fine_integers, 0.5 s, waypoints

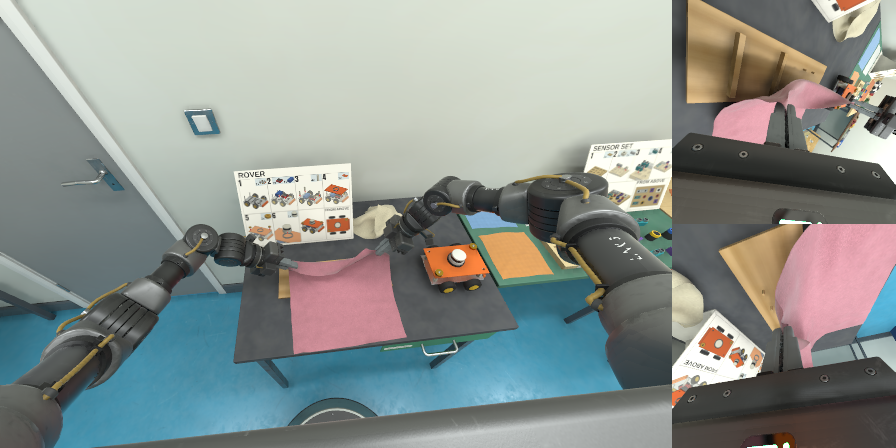R 584 -188 933, 1 50 -86, -100 3 0, 2. L 564 93 912, 12 -70 -70, 12 -69 71, 2. Base. Head -5 50. Camera 127 -7 1628, 64 -6 -77, -9 -100 0
58409,-18774,93348,-18939,19524,5127,203,56404,9301,91233,23400,2048,826,179,0,0,0,-867,8724

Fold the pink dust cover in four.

55377,-19013,93348,-21241,18433,4713,0,53372,9063,91733,23412,2050,822,0,-54,1,0,-869,8725
